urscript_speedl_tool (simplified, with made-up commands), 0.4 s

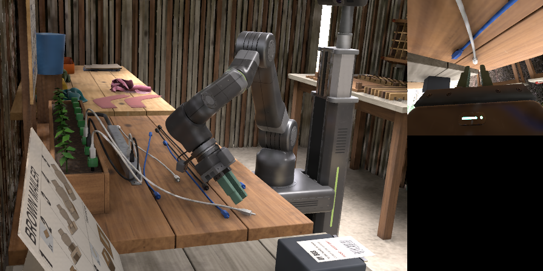R 106 429 1098, 63 72 -29, 42 0 91, 23. Base. Camera 1275, 1 25 97, 100 -5 0

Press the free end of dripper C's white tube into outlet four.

speedl(in_tool([0.013, 0.003, 0.063, 0.02, 0.04, 0.03]), a=5)
rq_move(205)
set_base([0.000, 0.000, 0.000])
